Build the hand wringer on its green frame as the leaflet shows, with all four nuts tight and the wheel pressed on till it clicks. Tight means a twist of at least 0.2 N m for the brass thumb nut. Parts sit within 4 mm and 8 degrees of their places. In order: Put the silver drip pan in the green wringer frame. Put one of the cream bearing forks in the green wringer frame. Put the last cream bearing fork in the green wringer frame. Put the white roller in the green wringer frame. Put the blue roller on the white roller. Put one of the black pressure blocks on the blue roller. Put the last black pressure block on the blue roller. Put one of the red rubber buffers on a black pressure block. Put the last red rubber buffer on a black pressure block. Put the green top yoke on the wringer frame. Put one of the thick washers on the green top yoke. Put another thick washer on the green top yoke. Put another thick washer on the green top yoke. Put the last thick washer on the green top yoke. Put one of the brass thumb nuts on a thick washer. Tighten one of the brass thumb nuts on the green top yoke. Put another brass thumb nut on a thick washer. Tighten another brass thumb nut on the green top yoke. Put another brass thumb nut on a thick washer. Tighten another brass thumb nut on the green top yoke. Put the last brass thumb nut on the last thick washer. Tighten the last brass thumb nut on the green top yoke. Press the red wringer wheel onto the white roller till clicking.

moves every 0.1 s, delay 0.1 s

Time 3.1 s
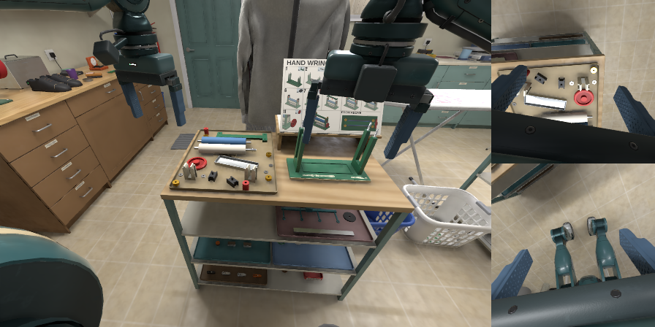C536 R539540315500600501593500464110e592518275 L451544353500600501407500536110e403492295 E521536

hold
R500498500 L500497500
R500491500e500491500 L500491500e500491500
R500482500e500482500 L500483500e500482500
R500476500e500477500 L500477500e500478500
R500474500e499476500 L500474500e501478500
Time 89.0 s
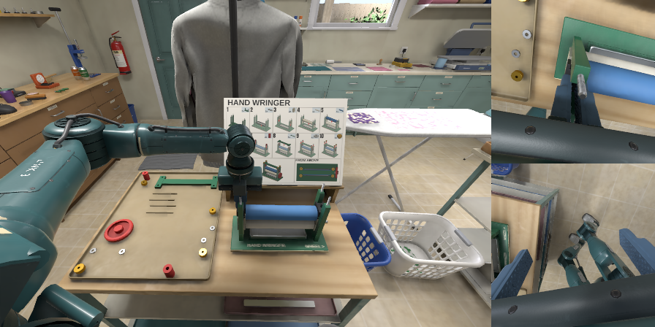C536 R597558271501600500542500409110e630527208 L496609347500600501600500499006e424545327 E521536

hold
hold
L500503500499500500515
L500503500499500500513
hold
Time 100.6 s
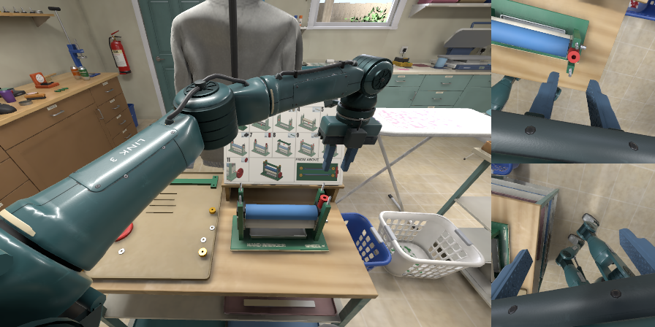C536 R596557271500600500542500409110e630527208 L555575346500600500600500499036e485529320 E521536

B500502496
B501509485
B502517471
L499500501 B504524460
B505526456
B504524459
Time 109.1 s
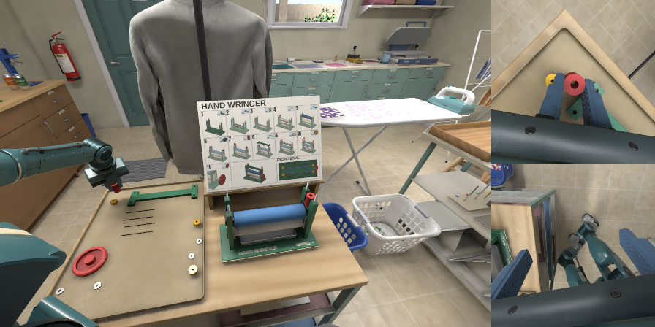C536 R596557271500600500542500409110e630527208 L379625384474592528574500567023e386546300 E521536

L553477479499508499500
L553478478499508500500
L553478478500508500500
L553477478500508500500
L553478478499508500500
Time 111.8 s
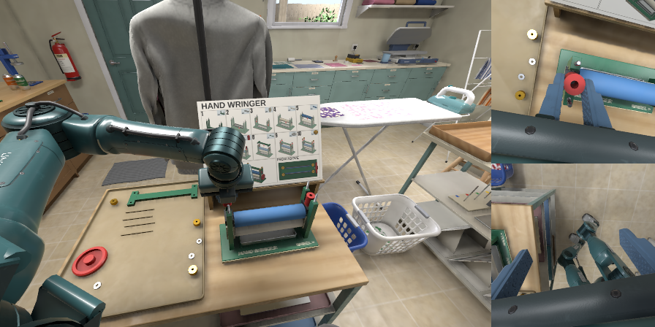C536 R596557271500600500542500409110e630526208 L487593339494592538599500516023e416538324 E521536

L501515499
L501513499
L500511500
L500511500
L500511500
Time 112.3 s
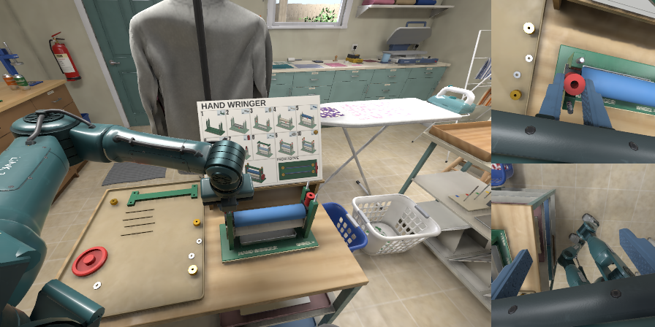C536 R596557271500600500542500409110e630526208 L487601339494593536599500517023e416542324 E521536

L500510500e502500501
L500506500e501500500
Le500500500
hold
hold
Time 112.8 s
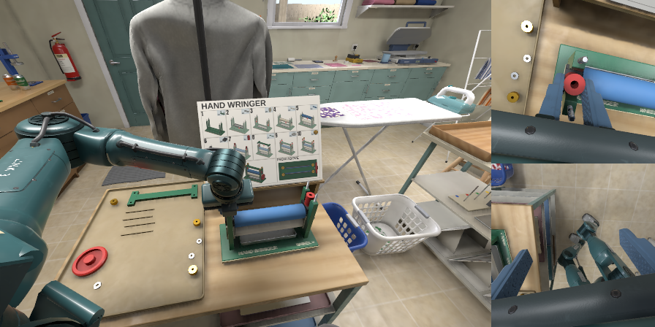C536 R596557271500600501542500409110e630526208 L487604339494593536599500517023e416542325 E521536

hold
hold
hold
L500503500500500500514
hold
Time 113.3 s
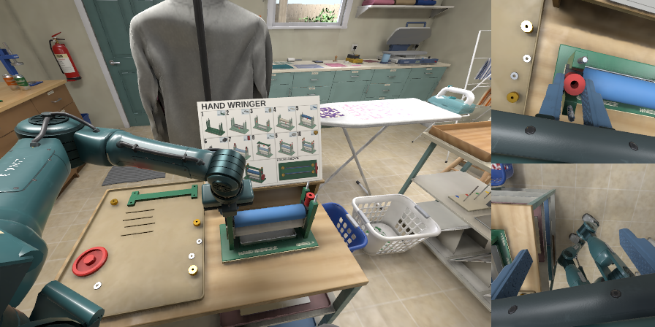C536 R596557271500600500542500409110e630527208 L487605339494593536599500517023e417542325 E521536

hold
hold
hold
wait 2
L500487500
L499472500
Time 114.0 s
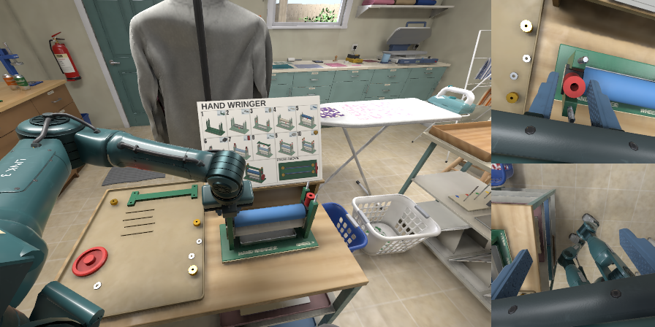C536 R596557271500600500542500409110e630527208 L487605339494593536599500517037e417543325 E521536

L498457501
L495451504499498500511
L479466514497487500500
L462488525494476499500
L454505531493471497500
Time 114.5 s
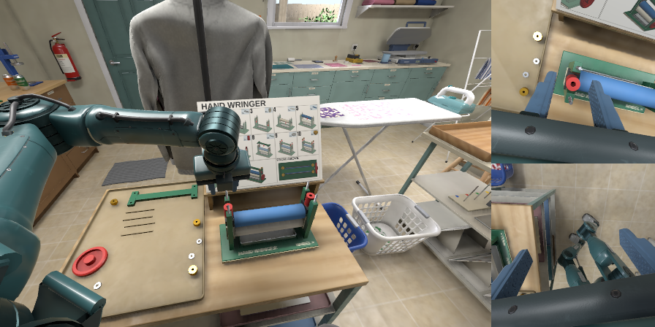C536 R596557271500600501542500409110e630527208 L483585341492594534597500525046e412535323 E521536

L452514532494470496500
L453518532494470496500e480505486
L453520533495470496500
L454520533495470495500
L454521533496470494500
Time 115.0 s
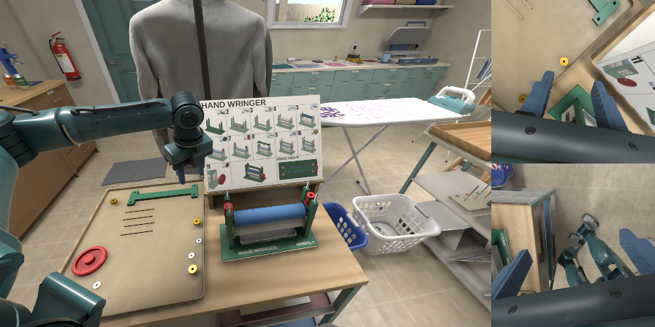C536 R596557271500600500542500409110e630526208 L457592359485598515568499573048e400537315 E521536

L454521533497471494500
L455521534498471494500
L456520534499471494500
L457519533499472494500e505503504
L463517529500476494500
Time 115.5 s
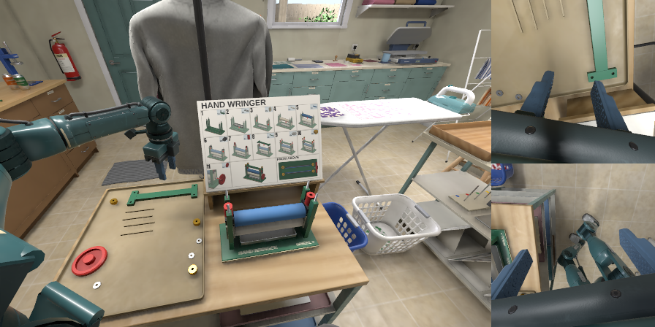C536 R596557271500600501542500409110e630526208 L435602375491600502524500597048e397542313 E521536

L472513524501480495500
L481510516501486497500
L489505510501492499500
L495502505
hold
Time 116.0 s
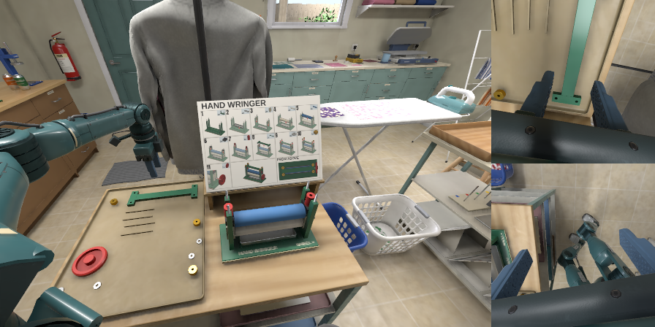C536 R596557271500600500542500409110e630526208 L418610388500600500485500599048e401545316 E521536

hold
hold
L500513500
L501528501500499499500
L501540501
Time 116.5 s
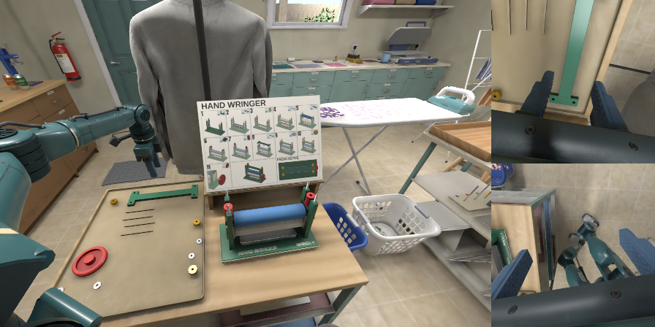C536 R596557271500600500542500409110e630526208 L417612389500600500485500599048e402546316 E521536

L500545501500499500500
L500545500
L500541500500499500500
L500532501
L501523501
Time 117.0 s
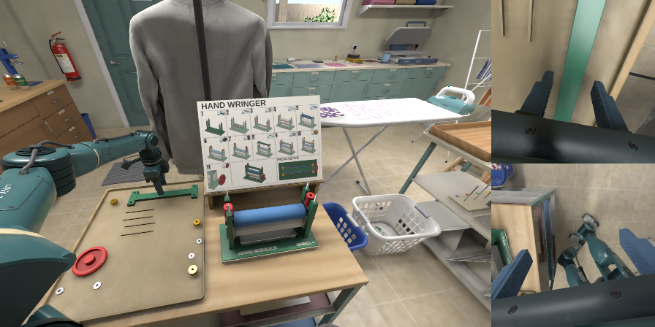C536 R596557271500600500542500409110e630526208 L417635389500600500483500599048e408556318 E521536

L500513500
hold
hold
L500499500500500500460
L500500500500500500460
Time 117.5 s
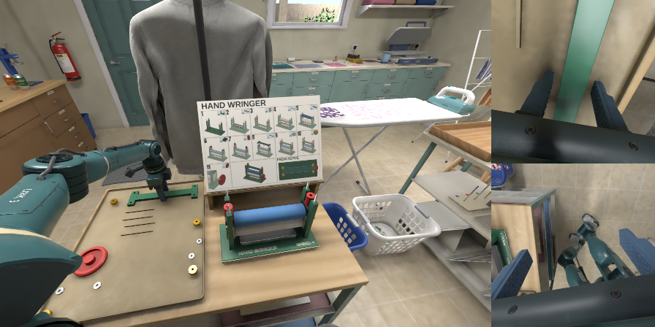C536 R596557271500600500542500409110e630526208 L417642389501600500483500599048e411560319 E521536

L500500500500500500460
L500500500500500500464
hold
hold
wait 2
L500487500e494489499
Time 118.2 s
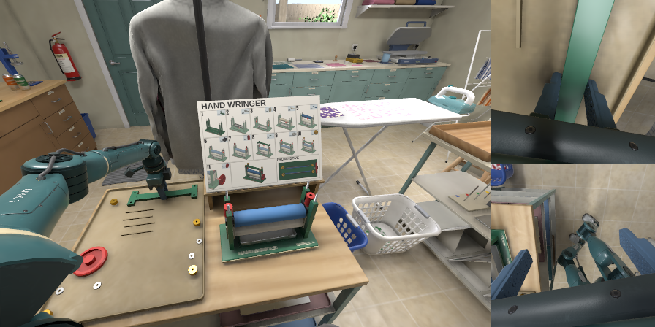C536 R596557271500600500542500409110e630526208 L417642389501600500483500599030e411560319 E521536

L501475496
L504473482
L508477467
L510481455
L513484446
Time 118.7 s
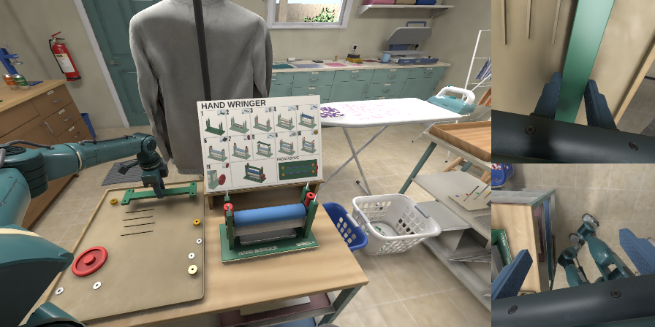C536 R597557271500600500542500409110e630526208 L420631379500600500483500599030e399552313 E521536

L515485441
L516484440
L519474448
L523460461
L525448476
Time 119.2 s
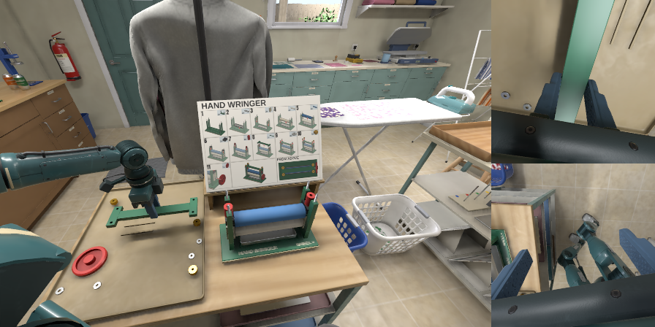C536 R597557271500600500542500409110e630526208 L429620350501600500483500599030e382545295 E521536

L526443487
L527442494
L530442498500501500500e512492519
Re500499499 L539453500e520491528
L552469501e530492537
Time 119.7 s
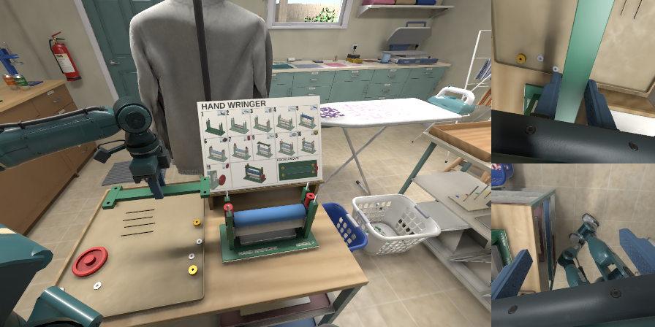C536 R597558271501600500542500409110e630527208 L444590344501600500483500599030e383542297 E521536

L560484500
L564494500
L565499499
L564499500
L564499500e555495529
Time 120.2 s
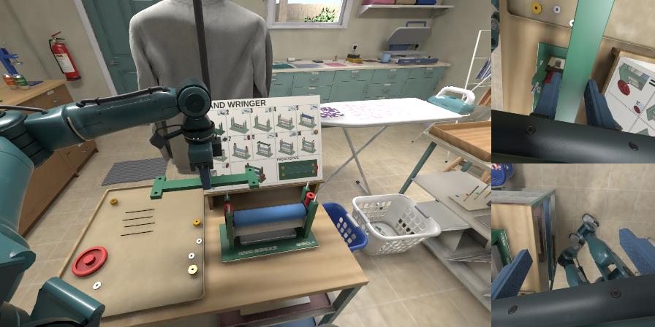C536 R596557271501600500542500409110e630526208 L478584344500600500483500599030e404539318 E521536

L565499499500501500500e556493524
L562500499
L557502500
L545507500
L529513500
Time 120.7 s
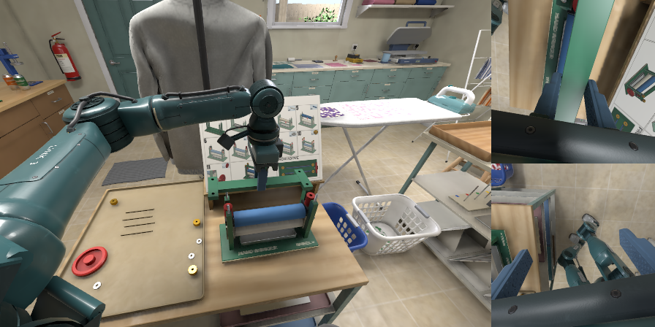C536 R596557271501600500542500409110e630526208 L511585343500600499484501599030e435537330 E521536

L514512501
L505505501
hold
hold
hold
L499502501500499499500
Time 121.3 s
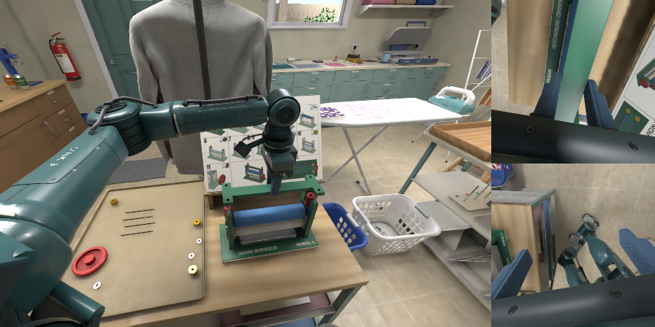C536 R596557271500600500542500409110e630526208 L517589343500600500484500599030e443539331 E521536

L499505501
L500506501
L500506500
L500504500500500499500
hold
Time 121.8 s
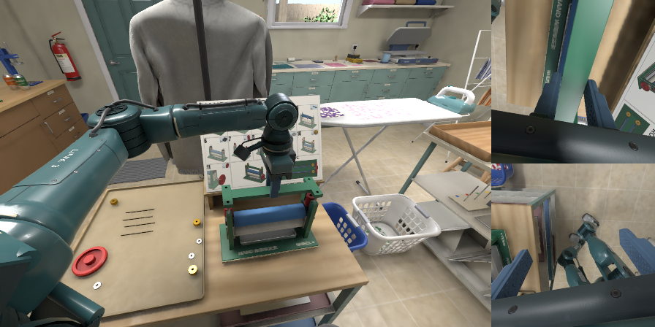C536 R596557271500600500542500409110e630526208 L517591344501600500483501599030e442541331 E521536

hold
hold
hold
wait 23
L500500500
L500507500
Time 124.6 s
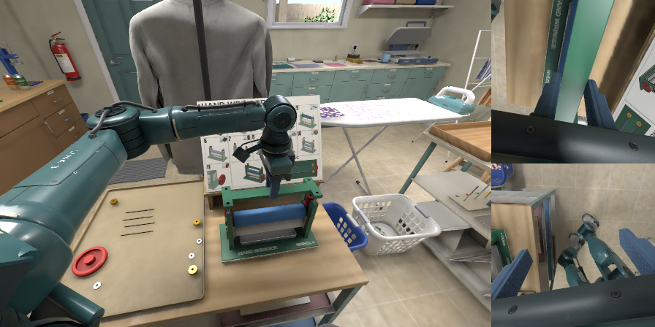C536 R596557271500600500542500409110e630526208 L517592344502600500483501599030e442541331 E521536

L500514500
L500515500
L500511500
hold
L500502500
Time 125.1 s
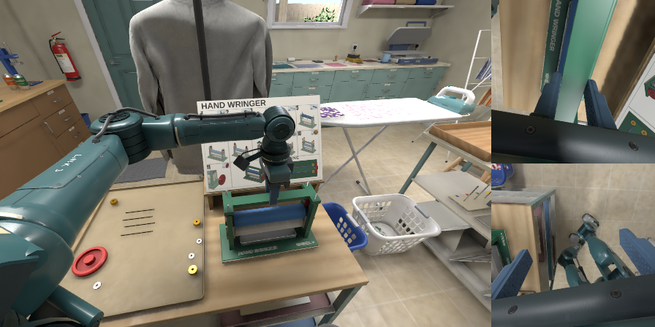C536 R596557271500600500542500409110e630526208 L517598344502600500483501599030e442544331 E521536

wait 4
L500503500500500501514
hold
L500502500
hold
hold
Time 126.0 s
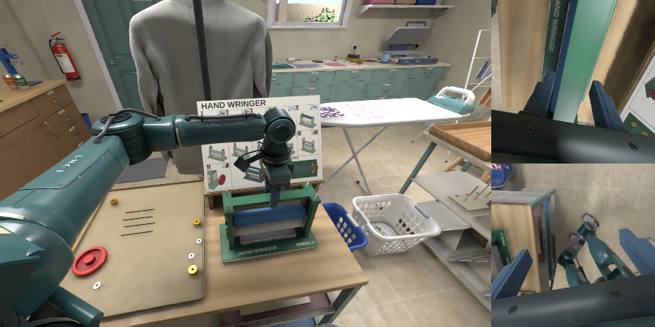C536 R596557271500600500542500409110e630526208 L517599344501600500483500599044e442545331 E521536

hold
L500485500
L498471499500501500500e497484501
L486467496500508500500e487483499
L472471492500516500490e472486496
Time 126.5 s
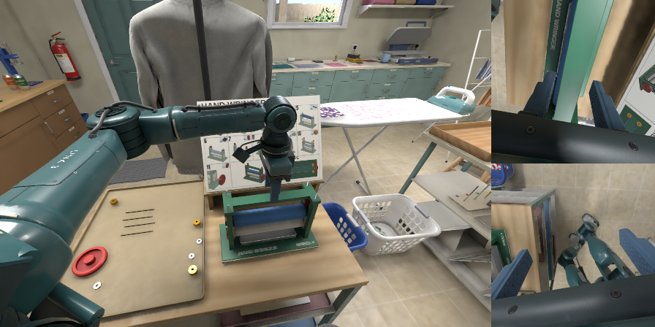C536 R596557271500600500542500409110e630526208 L516591343501600500485500599044e442541331 E521536

L458483488500524500500
L448494484499530501500
L444498483499532501500
L443501483500533500500
L446506484500531500500e448503474
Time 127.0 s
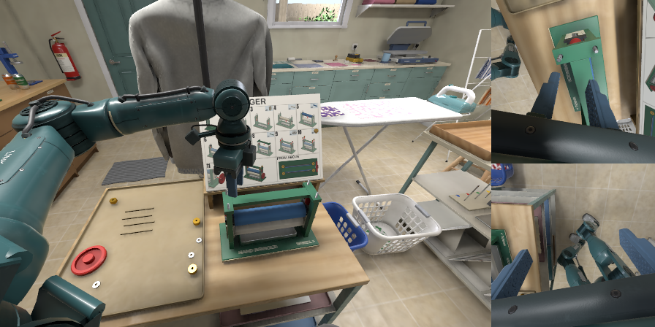C536 R596556271500600501542500409110e630526208 L490583336501600500535500594034e419537326 E521536

L450515485500529501500e452503471
L458533487500524501500
L467550489499519501500
L473557492500516500500
L477559493500514500500
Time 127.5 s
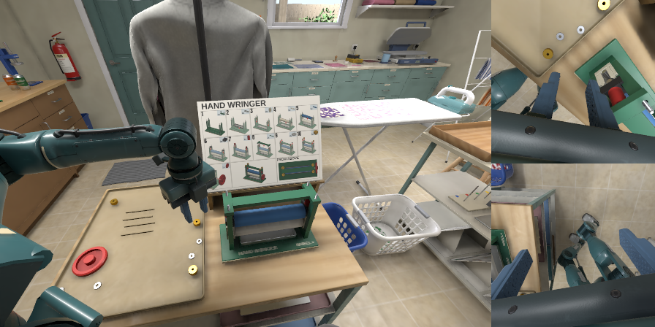C536 R596557271500600500542500409110e630526208 L467601329500600500573500568034e395543311 E521536

L481556494500511500500
L486551495500509500500
L490539497500506500500
L494526498500503500500
L497513499
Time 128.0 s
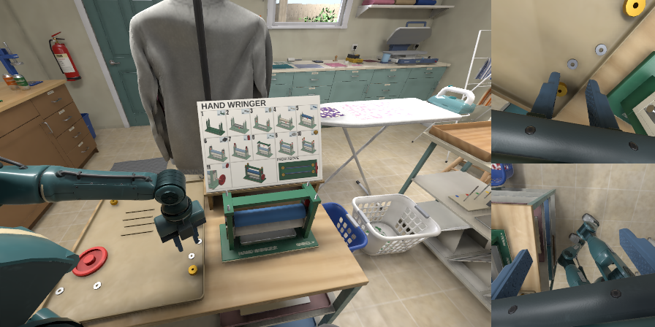C536 R596557271500600500542500409110e630526208 L458628327500600499584500554034e390550305 E521536

hold
hold
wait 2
L501508500
L501517500501501500500
L501522500
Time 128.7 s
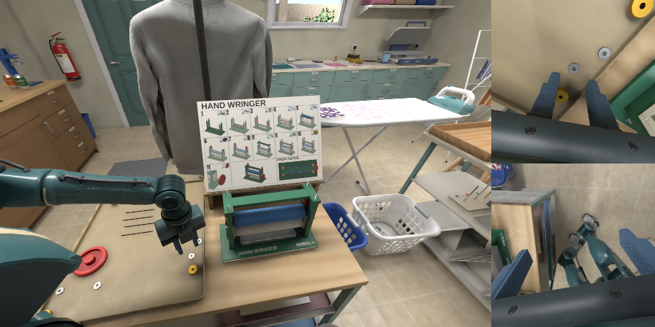C536 R596557271500600500542500409110e630526208 L458631327500600499584500554034e390552305 E521536

L500522501e506505505
L501519501
L501514501
L500508499
hold
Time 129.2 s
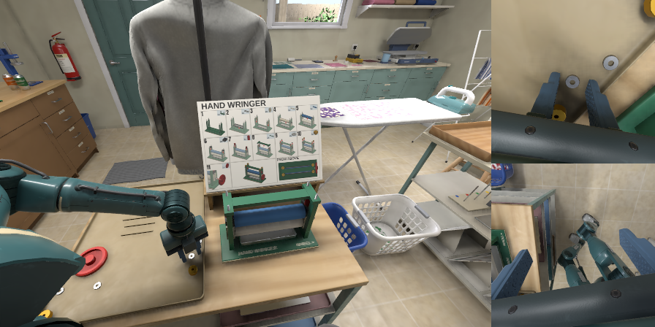C536 R596557271500600500542500409110e630526208 L458642327500600500585500553034e393555307 E521536

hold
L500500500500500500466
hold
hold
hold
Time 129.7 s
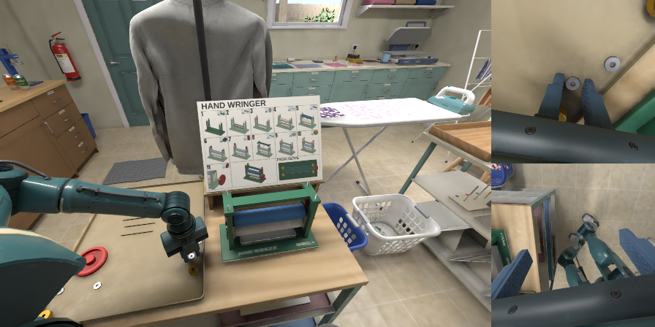C536 R596557271500600500542500409110e630526208 L458643327500600500585500553019e393555307 E521536

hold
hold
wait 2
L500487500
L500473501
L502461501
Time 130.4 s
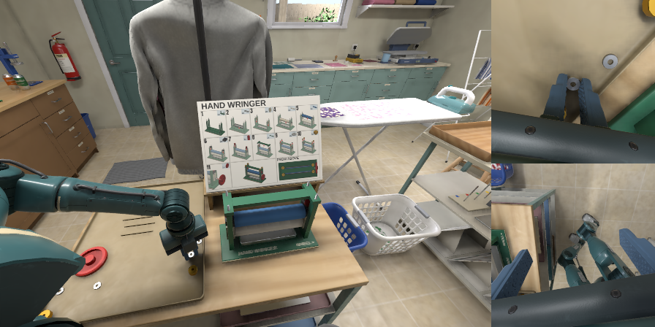C536 R596557271500600500542500409110e630526208 L458639327500600500585500553016e393555307 E521536

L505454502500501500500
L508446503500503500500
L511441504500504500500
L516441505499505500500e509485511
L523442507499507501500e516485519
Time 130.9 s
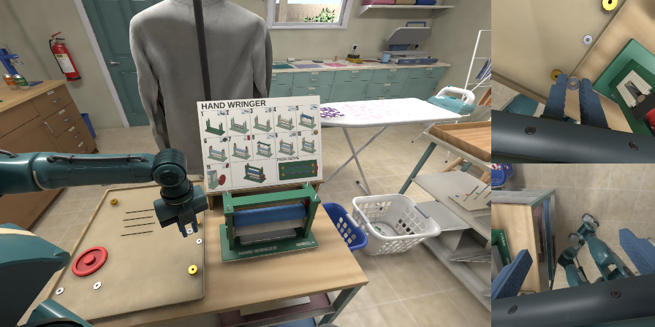C536 R596557271500600500542500409110e630526208 L463610328501600501587499549017e390547306 E521536

L529445510500509501500e525484525
L534450512500511500500
L544465515500514500500
L555481518500516500500
L560492520500517500500
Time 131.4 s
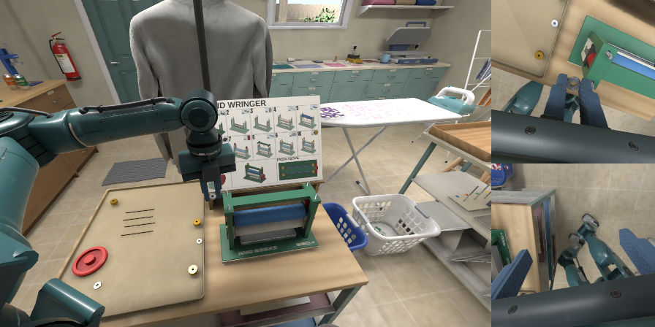C536 R597557271501600500542500409110e630526208 L482585335500600500595500530016e406539319 E521536

L561498520500518500500
L561500520501519499500e559497517
L561501520501519499500e559495511
L562501521501518499500
L561501520501518500500
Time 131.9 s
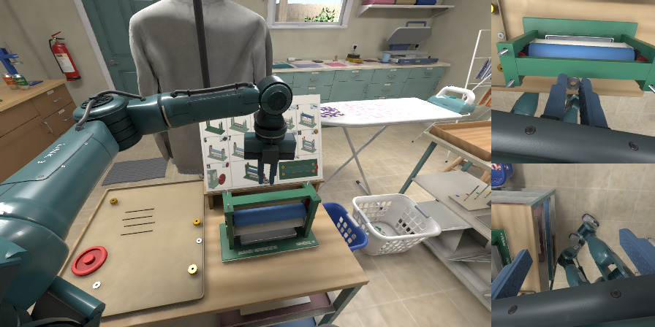C536 R596556271501600500542500409110e630526208 L516583345500600499600500495016e439536330 E521536

L558501519501517499500
L552503518501516499500
L540504514501512499500
L527504510501508500500
L514503506501504500500
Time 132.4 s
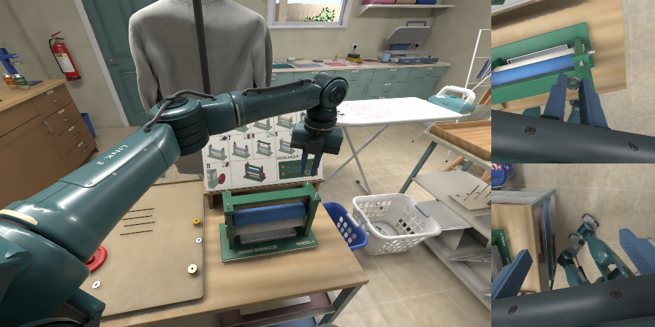C536 R596556271501600500542500409110e630526208 L542584353500600499595500468016e471536327 E521536

hold
hold
hold
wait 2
L500500501
L500500502
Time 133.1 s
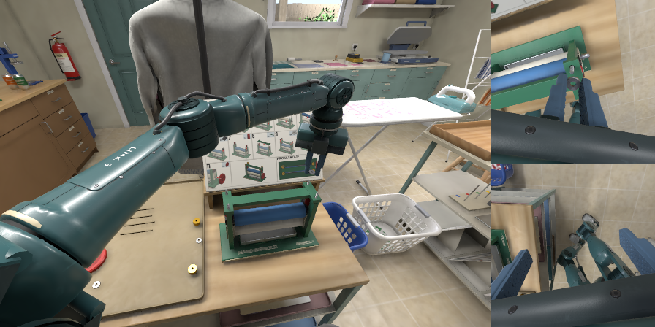C536 R596556271500600500542500409110e630526208 L545584354500600500594500466016e476536326 E521536

L501500501
hold
hold
hold
L499507500
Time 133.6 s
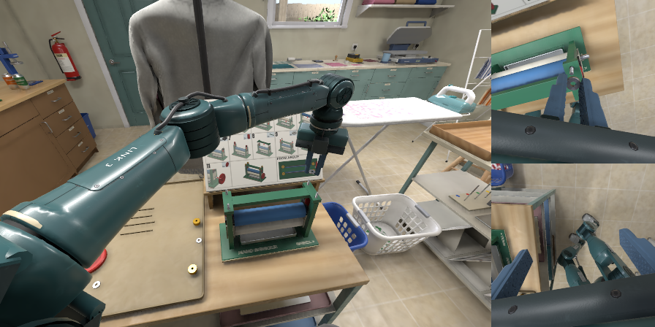C536 R596556271500600500542500409110e630526208 L545584355500600500594500466016e476536325 E521536

L498514500501499499500
L498516500
L499513500500499500500
L500510500
L500508500
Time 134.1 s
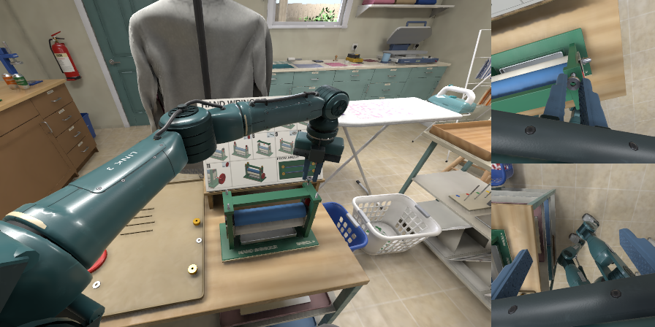C536 R597556271500600500542500409110e630526208 L544590355501600501594500467016e475540326 E521536

L500505500
hold
hold
hold
L500503500
L500506500
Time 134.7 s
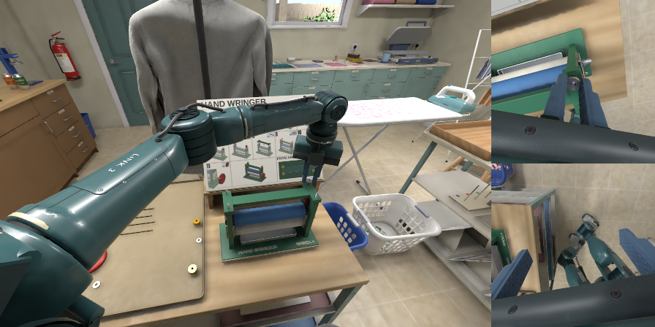C536 R596556271500600500542500409110e630526208 L544593355500600500595500467016e475541326 E521536

L500508500
L500507500
L500504500
hold
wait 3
L500501500500500500514
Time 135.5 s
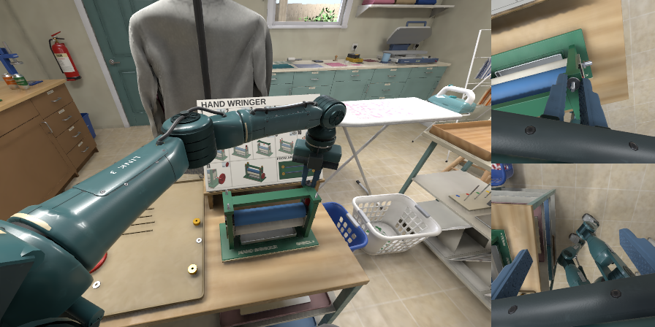C536 R596556271500600500542500409110e630526208 L544596355500600501595500467016e475542326 E521536

L500501500500500500512
hold
L500501500
hold
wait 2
L500486500
